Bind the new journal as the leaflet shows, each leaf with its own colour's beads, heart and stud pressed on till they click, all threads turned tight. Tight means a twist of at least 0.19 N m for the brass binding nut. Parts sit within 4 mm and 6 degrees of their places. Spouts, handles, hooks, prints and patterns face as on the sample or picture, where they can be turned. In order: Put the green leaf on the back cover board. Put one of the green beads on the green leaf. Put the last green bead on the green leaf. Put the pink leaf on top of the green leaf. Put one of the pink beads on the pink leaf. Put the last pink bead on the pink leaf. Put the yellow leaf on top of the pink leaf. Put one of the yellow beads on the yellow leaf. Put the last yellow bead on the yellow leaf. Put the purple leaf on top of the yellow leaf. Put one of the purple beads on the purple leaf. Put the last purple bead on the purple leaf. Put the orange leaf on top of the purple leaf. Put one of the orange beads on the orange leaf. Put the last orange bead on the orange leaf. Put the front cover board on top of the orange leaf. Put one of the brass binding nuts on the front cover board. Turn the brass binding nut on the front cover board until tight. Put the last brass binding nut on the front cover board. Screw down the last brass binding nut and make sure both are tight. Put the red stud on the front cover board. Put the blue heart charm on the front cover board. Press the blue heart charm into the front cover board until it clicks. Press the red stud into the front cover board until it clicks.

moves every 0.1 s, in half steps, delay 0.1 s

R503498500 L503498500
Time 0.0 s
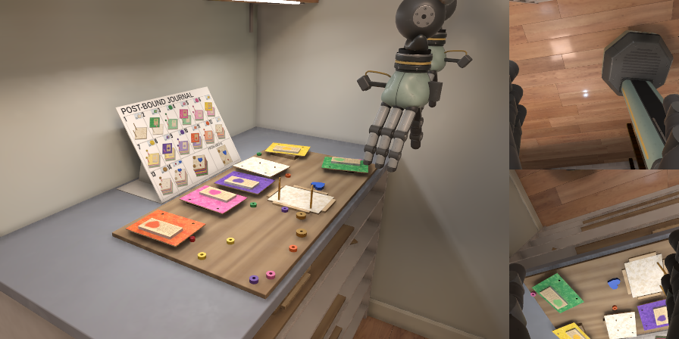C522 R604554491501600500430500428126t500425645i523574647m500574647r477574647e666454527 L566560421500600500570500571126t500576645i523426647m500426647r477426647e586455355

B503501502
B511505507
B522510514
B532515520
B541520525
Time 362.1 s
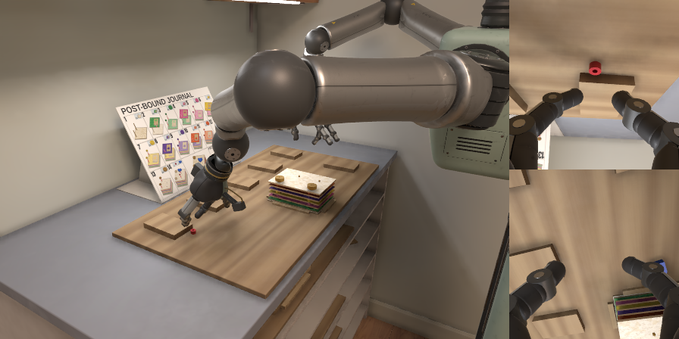C522 R542597560500600500579500438053t500464645i523603629m500534647r477603629e609496577 L462615455458587527447501415026t500525645i523398630m500481647r477401632e504524368

Lt500497500m500499500r500496496
Lt500498500
Lr500496496
L503502500
L503514503501500499500
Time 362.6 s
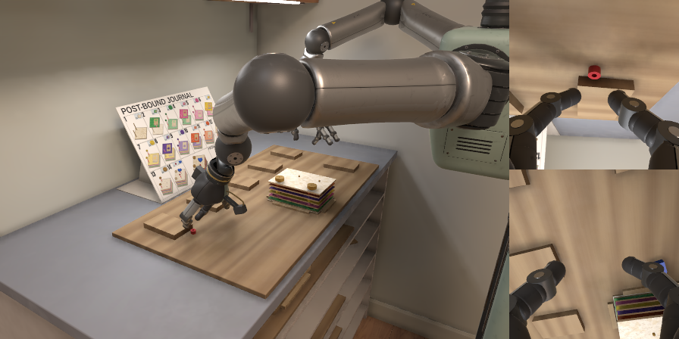C522 R542597560500600500579500438053t500464645i523603629m500534647r477603629e609496577 L462616455458586527448501415024t500522645i523398629m500480646r477401633e504524368

L503524503e493506513
L501524501r500496496
L503518500
L504514499
L503508500r500496496
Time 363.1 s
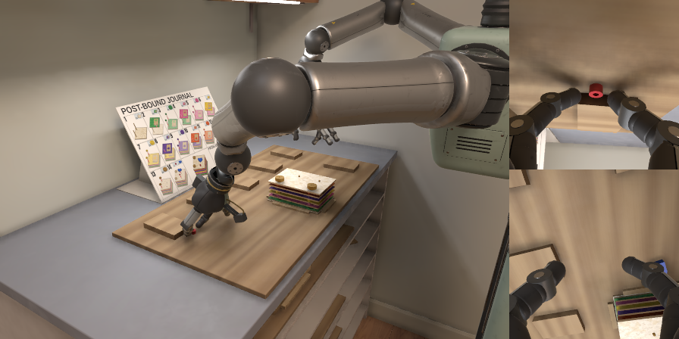C522 R542597560500600500579500438053t500464645i523603629m500534647r477603629e609495577 L463622456458587527448502415024t500522645i523398629m500480646r477402633e504526369

hold
hold
Lr500496496
hold
L501504499
L501506499
L503508497r500496496
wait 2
L501504499t500498500m500503500r500495496
L503500500t500496500m500505500
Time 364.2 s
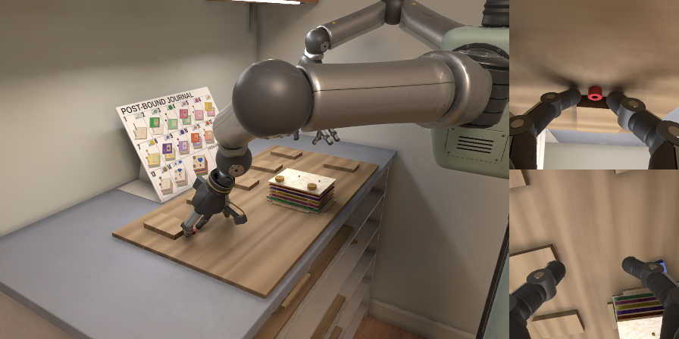C522 R542597560500600500579500438053t500464645i523603629m500534647r477603629e608495577 L462622456457586527448501415023t500521645i523398629m500480646r477402633e504526370

hold
L503500500t500496500m500505500
L504500499500500500500t500496500m500505500
Lt500496500m500505500
Lt500496500m500505500
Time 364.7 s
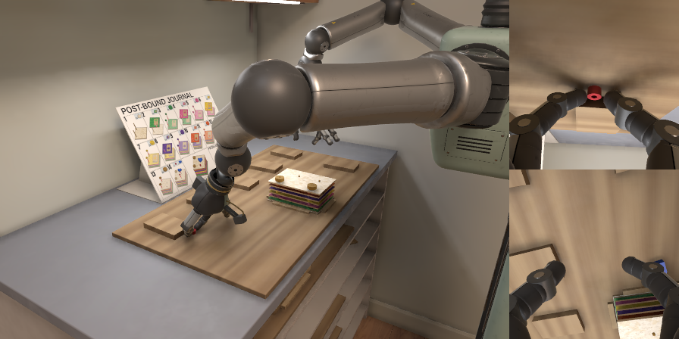C522 R542597560500600500579500438053t500464645i523603629m500534647r477603629e608495577 L462622456457586527448501415012t500517645i523398629m500488647r477398630e504526370

Lt500495500m500505500
L503500500t500498499m500503498
Lt500497498i500504504m500506497r500502501
Li500506505r500504503
Lt500495499i500506505m500506498r500504504
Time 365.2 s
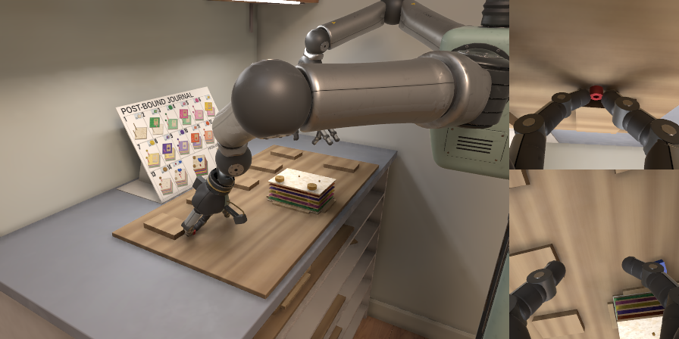C522 R542597560500600500579500438053t500464645i523603629m500534647r477603629e609495577 L462622456458586527448501415009t500516645i523399631m500490646r477401632e504526369

L503496500i500505504r500502501
L503494500i500505504
L503492500t500496499i500505503r500501501
L503490500i500502502r500505503
Li500501501r500504503
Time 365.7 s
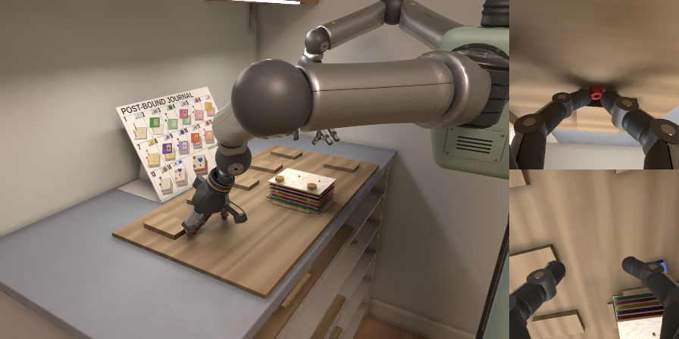C522 R542597560500600500579500438053t500464645i523603629m500534647r477603629e609495577 L463621456458587527448501415008t500515645i523408637m500490646r477406636e504526369

Li500501501r500501501
Li500498498r500501500
Lr500501500
L501498499500498500500r500499499
L506496500497494494500r500499500
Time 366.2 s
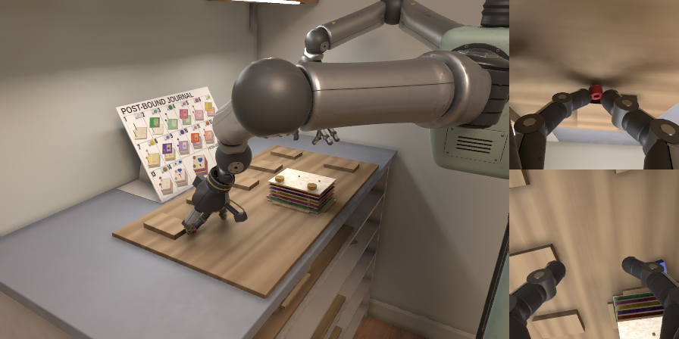C522 R542597560500600500579500438053t500464645i523603629m500534647r477603629e609495577 L463621456458587527448501415008t500515645i523409638m500490646r477409638e504526369

L508496500494490489500
L511496503492486480500
L516496501489482475500m500505499r500498498
L517494500489480475500
L517496500490478473500
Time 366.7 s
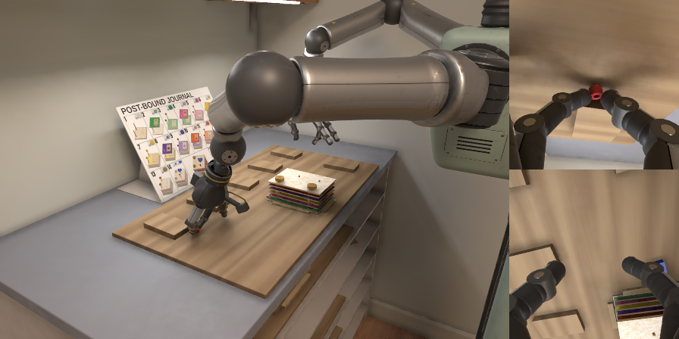C522 R542597560500600500579500438053t500464645i523603629m500534647r477603629e609495577 L465620456470594517459503409008t500515645i523409639m500490647r477407637e501523378

L517496500490478470500m500505498r500502501e489488551
L516496499492478469500
L516496499493478470500
L517498500496478470500
L516500499496478470500
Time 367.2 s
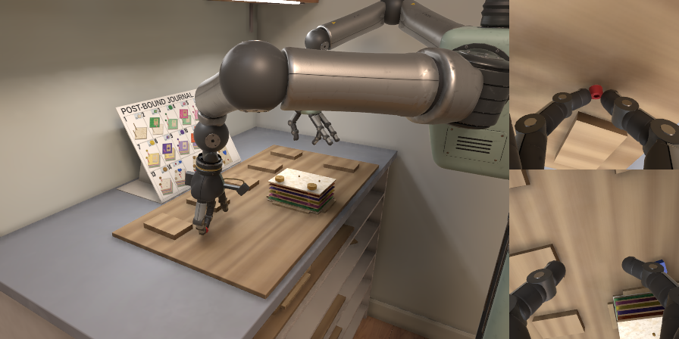C522 R542597560500600500579500438053t500464645i523603629m500534647r477603629e609495577 L470620455498600506482505402008t500515645i523409639m500490647r477408637e498522388

L517500497499480470500
L517500497499480470500e496504527
L516500496500478469500e496496527
L514498497502478470500e496502521
L517500497503478472500e499510518
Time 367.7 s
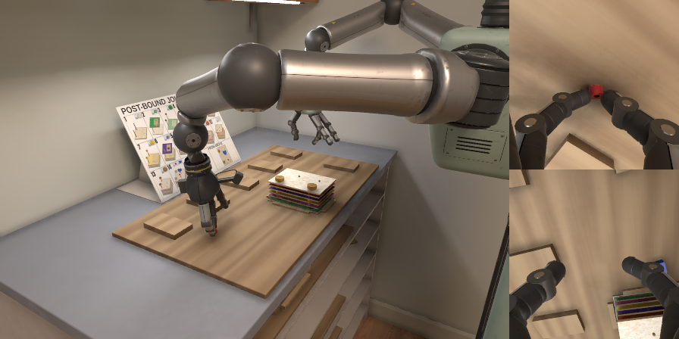C522 R542597560500600500579500438053t500464645i523603629m500534647r477603629e609495577 L474620455523597508502507400008t500515645i523409639m500490647r477409638e497523393

L518502496504480470500e497518514
L516500496507480470500e499510513
L517502494507478470500e497512508
L516500496509478472500
L518504496509478472500
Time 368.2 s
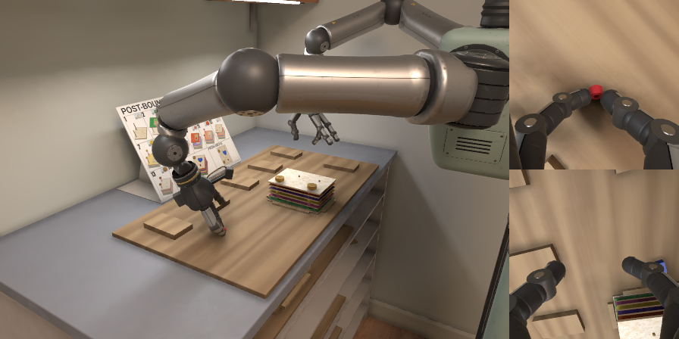C522 R542597560500600499579500438053t500464645i523603629m500534647r477603629e609495577 L479621454548585522526510404008t500515645i523409639m500490647r477409638e497527394

L518502496511478472500
L517504494513478473500
L518504496516480473500
L520504494514480475500
L518502496514480477500
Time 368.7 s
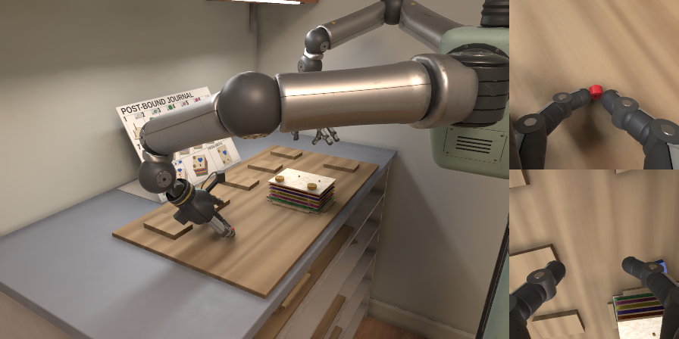C522 R542597560500600500579500438053t500464645i523603629m500534647r477603629e609495577 L483621454560569540545512411008t500515645i523409639m500490647r477409638e498535388

L514502497511486483500
L511500497509490489500
L508498500504494493500
hold
hold
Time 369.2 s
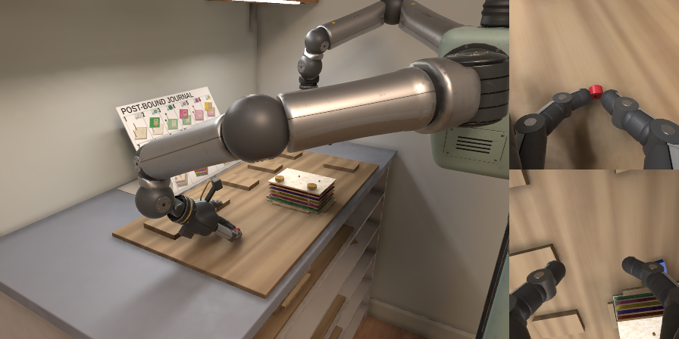C522 R542597560500600500579500438053t500464645i523603629m500534647r477603629e609495577 L485622454563558552555512418008t500515645i523409639m500490647r477409638e500540384

hold
L503500500t500498499i500497498m500503499
L503502500501502501500t500499500i500499500m500501500
Lt500501500m500499500
L503500500499500501500t500501500
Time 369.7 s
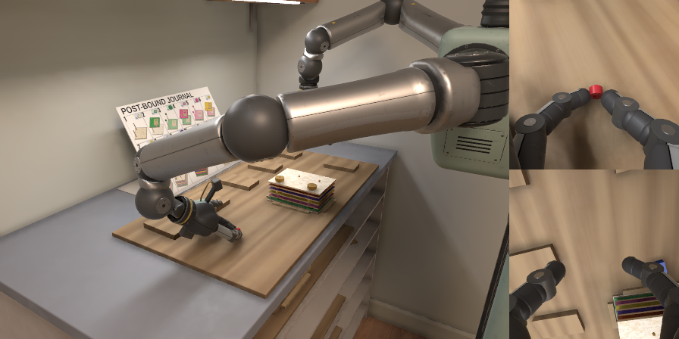C522 R542597560500600500579500438053t500464645i523603629m500534647r477603629e609495577 L485622454564558551555513417010t500516645i523409638m500488647r477409638e499540385

Lt500502500i500501501m500499499
Lt500502500i500500501
L501498499t500507500i500499500m500495499r500499500
Lt500510500i500494496m500491500r500494496
Lt500510500i500493495m500493500r500492494
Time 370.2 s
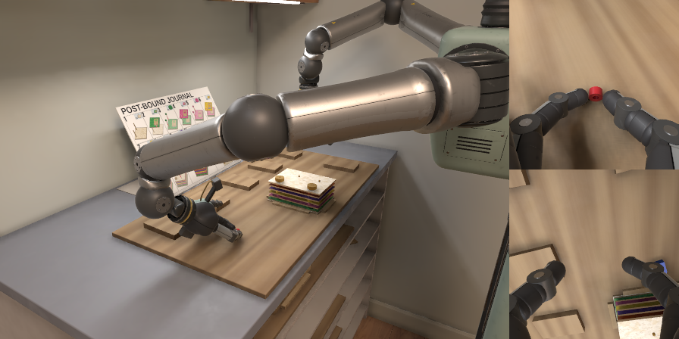C522 R542597560500600500579500438053t500464645i523603629m500534647r477603629e609495577 L485622454563558551555513417021t500521644i523406636m500482647r477405636e499540385

Lt500509500i500493494r500493494
Li500495496r500494495
Lt500505501i500495495
hold
L506496500499498501500i500498498r500499499
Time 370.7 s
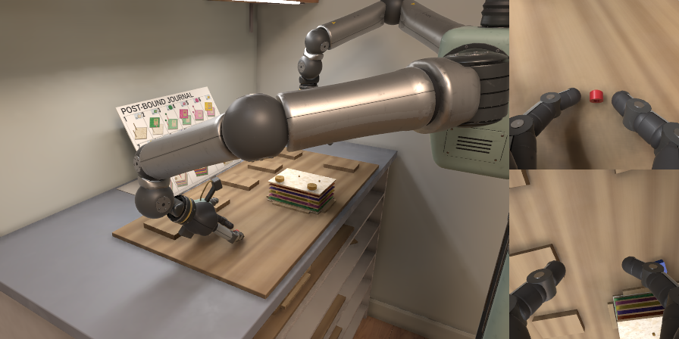C522 R542597560500600500579500438053t500464645i523603629m500534647r477603629e609495577 L485622454563558551555512417029t500526644i523401633m500480647r477398630e499540385

L506492500497498506500t500502501i500496496
L506492500490498513500t500500501i500496496
L507492501486498520500t500496500
L508494503482498524500t500494500i500496496
L506494503477496528500i500496496
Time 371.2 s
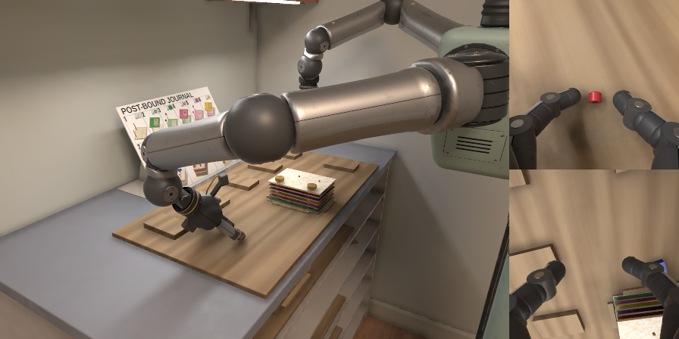C522 R542597559500600500579500438053t500464645i523603629m500534647r477603629e609495577 L486621454554571545555511417028t500525645i523401633m500480647r477397629e501537377

L506494503477496528500
L508496503479498530500
L508496503477496531500i500496496
L507496504477496528500
L508496503477496528500e491478517
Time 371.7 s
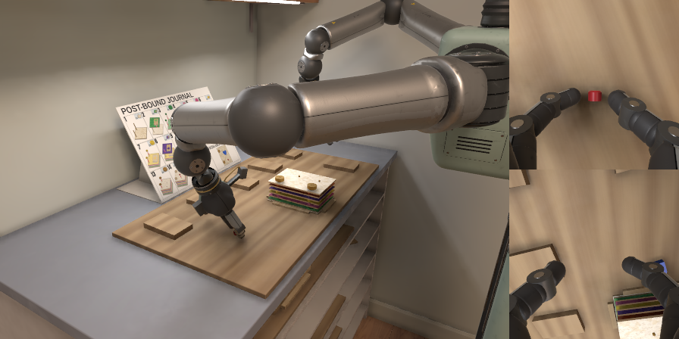C522 R542597560500600500579500438053t500464645i523603629m500534647r477603629e609495577 L487621454528592527556507418024t500522645i523402633m500480647r477397629e502533373

L508496503476496530500i500496496
L507496504476498530500
Re496504499 L507498504477498528500e487478544
L507496504477496528500e486468548
L507496504477496528500i500496496e487464561
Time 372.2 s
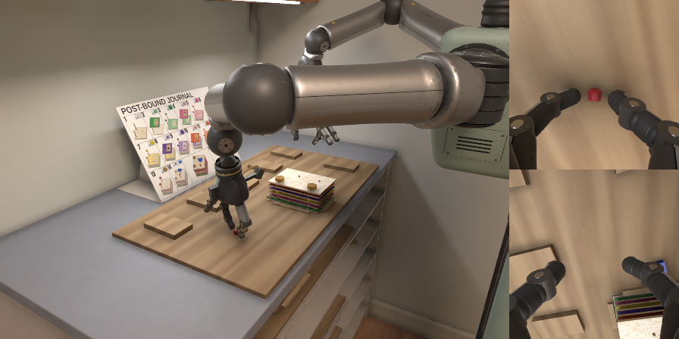C522 R542597560500600500579500438053t500464645i523603629m500534647r477603629e609496577 L488621455502600506558504419024t500522645i523402633m500480647r477397629e499526382

L508498503476496530500e488464576
L507500501477496528500e491466579
L506498503480498523500e496468575
L506498503484498518500i500496496e500468568
L504504501490498513500e501480550
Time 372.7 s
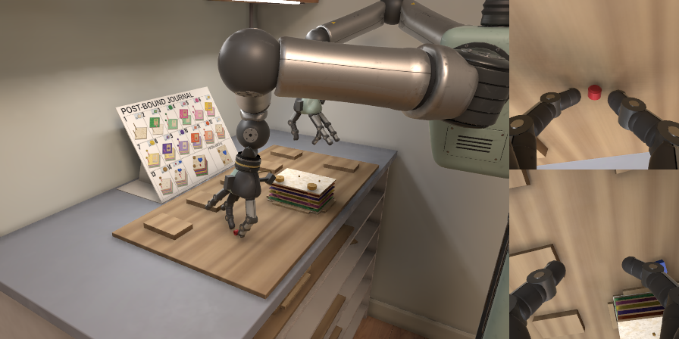C522 R542597560500600499579500438053t500464645i523603629m500534647r477603629e609495577 L489621456481597487560501420024t500522645i523402633m500480647r477397629e497517401

L503506500e501490527
L503506497499500501500e501496516
Li500496496
hold
hold
hold
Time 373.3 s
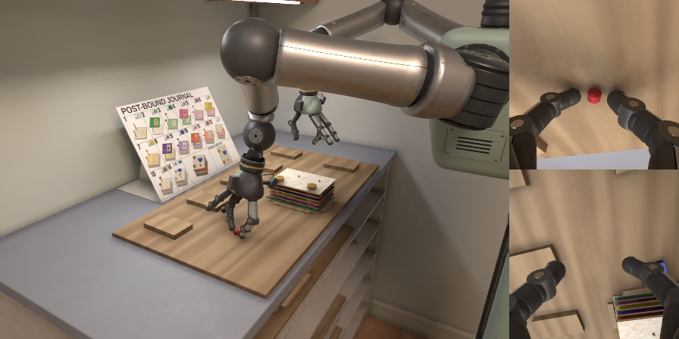C522 R542597560500600499579500438053t500464645i523603629m500534647r477603629e609496577 L489622455479597486560501420024t500522645i523403634m500480647r477397629e498515404

L500500500t500498500i500495495m500502500
L500502500500502500500t500495500m500505500
hold
Lt500495500m500505500
Lt500494500m500505500
Lm500505500
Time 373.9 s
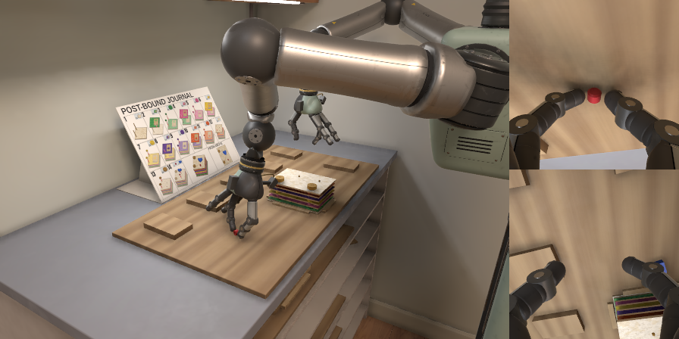C522 R542597560500600499579500438053t500464645i523603629m500534647r477603629e609496577 L489622455480597485559500419015t500518645i523402633m500485647r477397629e498515404

Lt500494500m500505500
L500502500t500494500m500505500
Lt500497499m500503499
Lt500496498i500497498m500506497r500504503
Li500499500r500506505
